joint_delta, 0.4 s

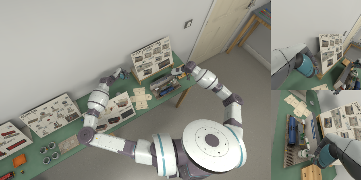R joints 65 36 -55 94 60 -71 -33, 752 -121 986, 24 -25 -94, 31 93 -17, 0, tips 21 43 153, 25 70 155, 8 56 78. L joints 70 72 -63 95 111 -38 22, 720 358 1121, 0 -71 -71, -100 0 0, 0, tips 22 -44 153, 24 -72 155, 9 -55 93. Torso joints 551. Base. Camera -37 319 2392, 43 -1 -90, -10 -99 -4

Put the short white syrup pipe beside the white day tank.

R497500499499499503496501t504511497i501490496m500500500 Lt500500500i500500500m500500500 B500500500
